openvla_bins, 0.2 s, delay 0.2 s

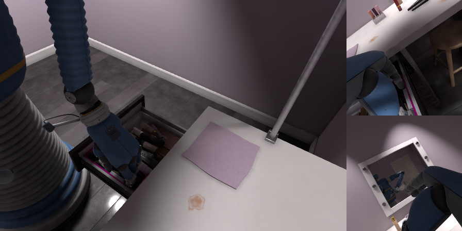R -324 153 368, 95 18 25, 17 36 -92, 154, tips 26 -17 196, 37 167 199, 7 168 200, -22 168 194. L -189 200 794, -9 68 73, -82 -46 34, 44, tips 26 -27 198, 26 -124 200, 11 -70 120, -18 -65 107. Camera 775, 5 -71 -70

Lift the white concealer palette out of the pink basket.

128 128 128 128 128 128 255 128 128 128 128 128 128 128 128 128 128 128 128 128 128 128 128 128 128 30 128 128 128 128 130 128 128 128 128 128 128 128
